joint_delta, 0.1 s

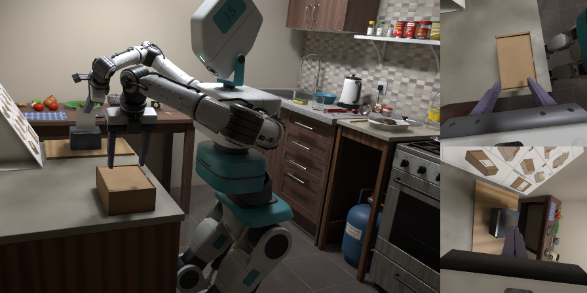R joints 133 41 -126 102 84 -107 44, 484 -398 1037, 14 -68 -72, -4 -73 68, 0. L joints 111 47 -91 99 117 -87 -35, 451 152 1002, 0 -31 -95, -100 -2 0, 77. Torso joints 279. Base. Camera 697 1237 1385, -43 -86 -28, -90 42 9

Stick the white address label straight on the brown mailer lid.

R518497502488508489480499 L499500499500499501500500 B500500500
